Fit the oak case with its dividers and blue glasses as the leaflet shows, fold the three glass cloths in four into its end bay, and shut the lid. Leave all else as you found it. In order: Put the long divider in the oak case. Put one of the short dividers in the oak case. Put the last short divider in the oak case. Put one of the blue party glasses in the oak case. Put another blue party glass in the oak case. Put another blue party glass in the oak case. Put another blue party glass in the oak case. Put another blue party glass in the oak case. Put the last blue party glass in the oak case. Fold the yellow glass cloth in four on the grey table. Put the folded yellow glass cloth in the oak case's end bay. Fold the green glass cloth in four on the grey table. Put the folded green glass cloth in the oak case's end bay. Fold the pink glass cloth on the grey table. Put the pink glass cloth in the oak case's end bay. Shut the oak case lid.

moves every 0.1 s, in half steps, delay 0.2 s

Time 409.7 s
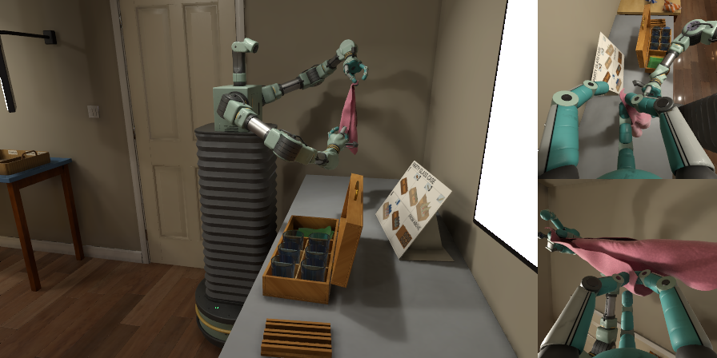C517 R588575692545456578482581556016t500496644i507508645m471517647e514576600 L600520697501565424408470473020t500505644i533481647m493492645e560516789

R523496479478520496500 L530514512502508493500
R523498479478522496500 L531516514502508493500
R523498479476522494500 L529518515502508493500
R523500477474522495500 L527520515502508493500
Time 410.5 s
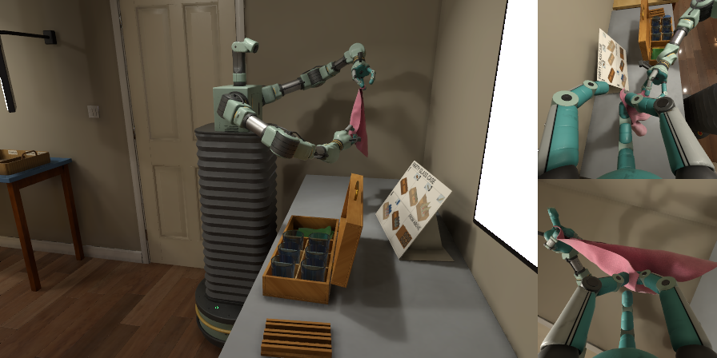C517 R597576684561474575497593535016t500496644i507508645m471517647e510572595 L610526701498566425404477482020t500505644i533481647m493491645e562517785

R511508474464516498500 L516536512502512491500
R509510473464514498500 L512540513502510491500
R507510473462512498500 L508542512502510491500
R501510475460510499500 L506544513502512493500
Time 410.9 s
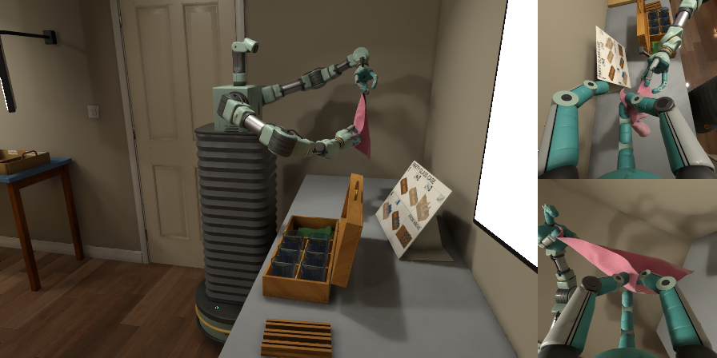C517 R600578680567487573500598517016t500496644i507508645m471517647e508570592 L614532703496567426403481488020t500505644i533481647m493491645e563520784

R499510475460508499500 L501548512502512493500
R493514477458506499500e475530493 L497548511502512491500
R489514476458504499500e472542497 L491550511504512491500
R483516476458502499500e476528494 L486552510504514491500
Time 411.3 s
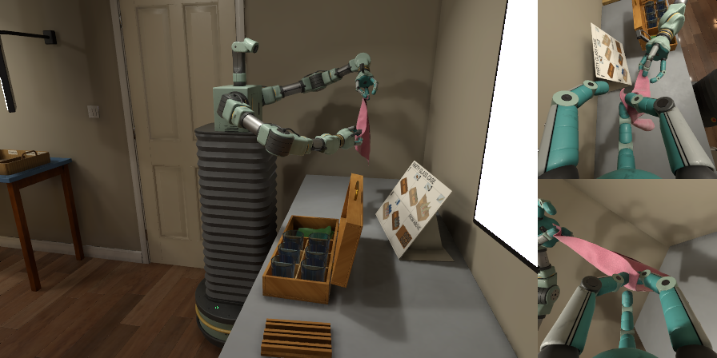C517 R601581676570500571501600499016t500496644i507508645m471517647e505569590 L615538704494568427401484493020t500505644i533481647m493491645e563523785

R478514475458500499500e484496488 L482552509504514491500
R475514476458496499500e493466481 L476556511502514493500
R471514477458492499500 L472556510502512491500
R469514478459490501500 L468556511502512491500
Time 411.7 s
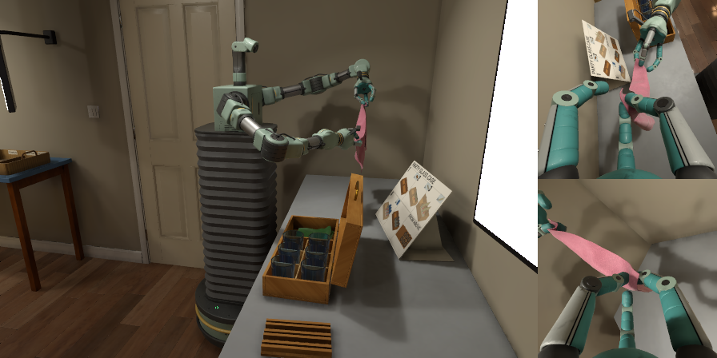C517 R599584671571516569501597476016t500496644i507508645m471517647e501574588 L614547706493570429401490500020t500505644i533481647m493491645e564527788

R463516479459488501500 L463554510502512491500
R459514480459486501500 L459554509502512493500
R455514481461484501500 L455554509502514493500
R453512480463482502500 L451554510502514493500
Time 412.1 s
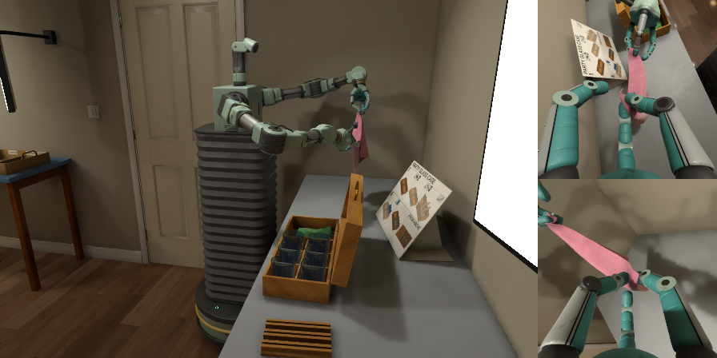C517 R593588667567533567503588453016t500496644i507508645m471517647e499564584 L608557707491571430400495507020t500505644i533481647m493491645e563535795

R451512481464480504500 L448554508502514491500
R447510482466478503500 L444552509502512491500
R446508484468476503500 L442550508502512493500
R442506485469474502500 L440548509502512493500
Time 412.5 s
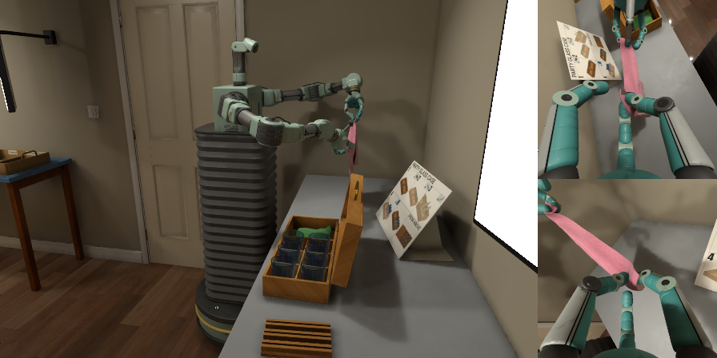C517 R587590664560546565507579439016t500496644i507508645m471517647e497558581 L602565709489572431401498514020t500505644i533481647m493491645e561539799

R442504485472472504500 L436548508502512493500
R440504486472472504500 L436546508502512493500
R440502486474472503500 L434544508502510493500
R438502488476472505500 L436540508502510493500
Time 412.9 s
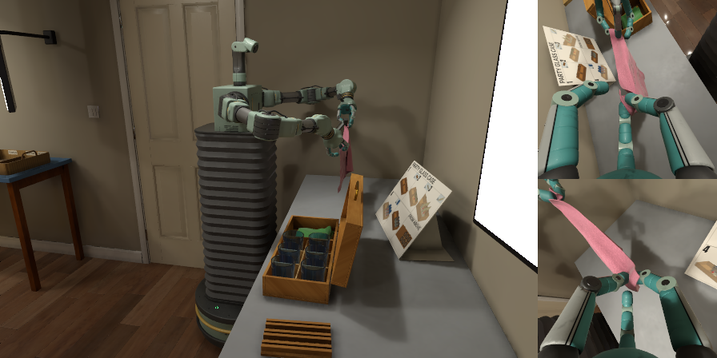C517 R578592661551557565515568428016t500496644i507508645m471517647e494553579 L593573710488573433402502520020t500505644i533481647m493491645e559544805

R438500488480472504500 L433538506502510493500
R440498488482472503500 L435536506502510493500
R440498488484472502500 L435534504503510495500
R443496489485472504500 L437532503503510495500
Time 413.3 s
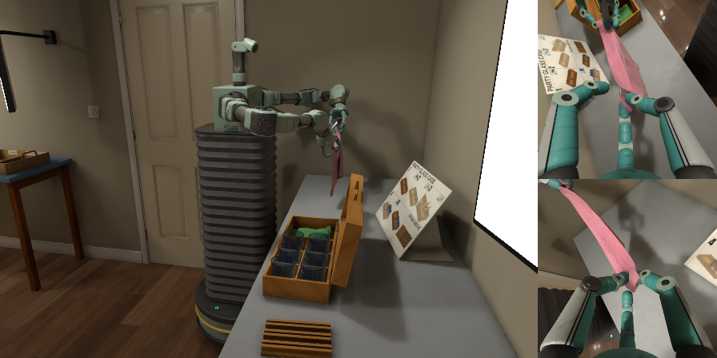C517 R569593659540566564525559423017t500496644i507507645m471517647e491549577 L583580711487574434403506525019t500505644i533481647m494492644e556548810

R443494491487472504500 L437530503501508496500
R446494492488474503500 L441528504501508496500
R450494491488474503500 L443524504501508496500
R452492493490476503500 L447520503501508496500
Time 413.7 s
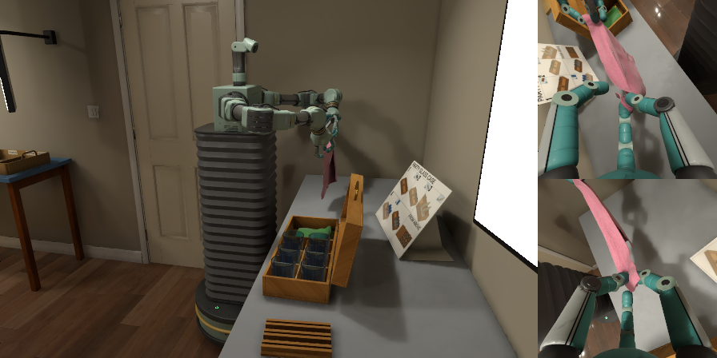C517 R559593657528572563537553424017t500496644i507507645m471517647e487546576 L572587711486575436405508530019t500505644i533481647m494492644e554551814

R455492494492478502500e495484495 L449518502501506496500
R459492493494480502500 L455518502501506496500
R463492494494482502500 L459514501
R474494495 L469510502501504498500
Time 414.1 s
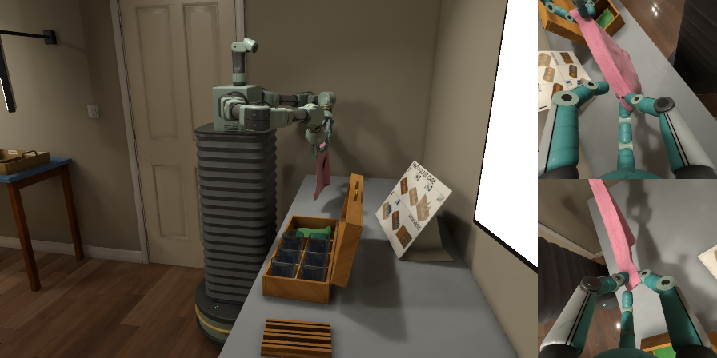C517 R552592656520575563545550426017t500495644i507507645m471517647e486545575 L565590711486576437406510533019t500505644i533481647m494492644e553552815

R483496499499492502500 L482504501
R492496500
hold
hold
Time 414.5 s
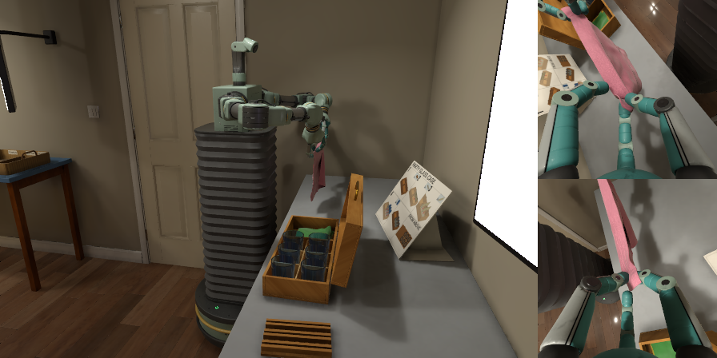C517 R548592656515576563550549428017t500495644i507507645m471517647e484543574 L561592712485576437407511535019t500505644i533481647m494492644e552553816

hold
hold
hold
hold
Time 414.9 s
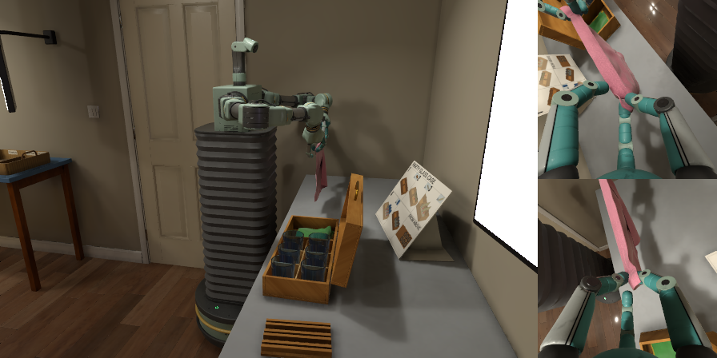C517 R548592656514576563550550429017t500495644i507507645m471517647e485543574 L561592711485576437407511535019t500505644i533481647m494492644e552553816

hold
hold
hold
hold
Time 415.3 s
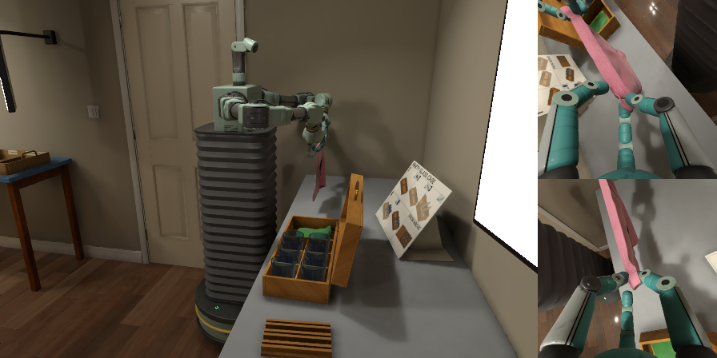C517 R548592656514576563550549429017t500495644i507507645m471517647e485543574 L561592711485576437407511535019t500505644i533481647m494492644e552553816

hold
hold
hold
hold
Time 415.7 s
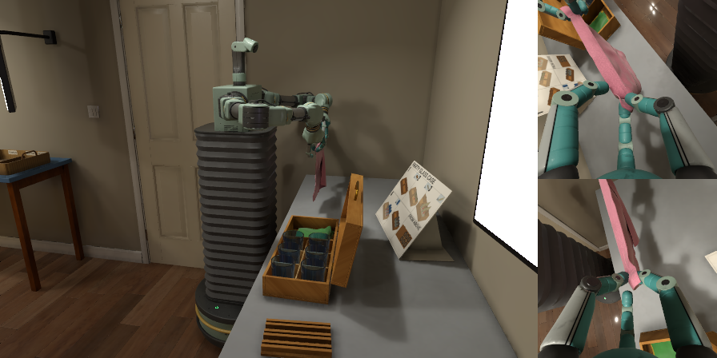C517 R548592656514576563550549429017t500495644i507507645m471517647e485543574 L561592711485576437407511535019t500505644i533481647m494492644e552553816

hold
hold
hold
hold
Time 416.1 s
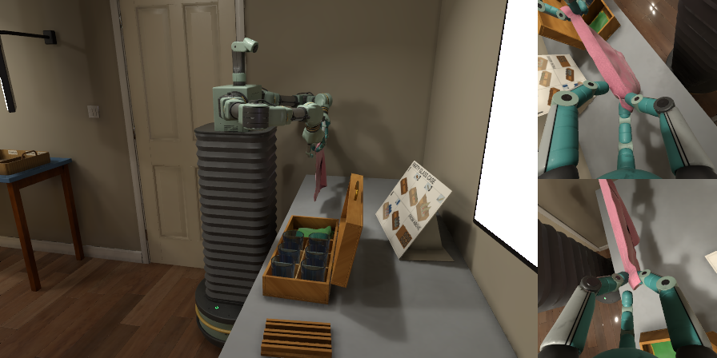C517 R548592656514576563550549429017t500495644i507507645m471517647e485543574 L561592711485576437407511535019t500505644i533481647m494492644e552553816

hold
hold
hold
hold
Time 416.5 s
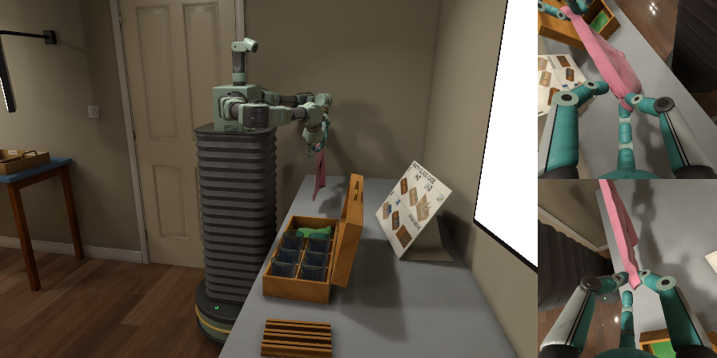C517 R548592656514576563550549429017t500495644i507507645m471517647e485543574 L561592711485576437407511535019t500505644i533481647m494492644e552553816

hold
hold
hold
hold
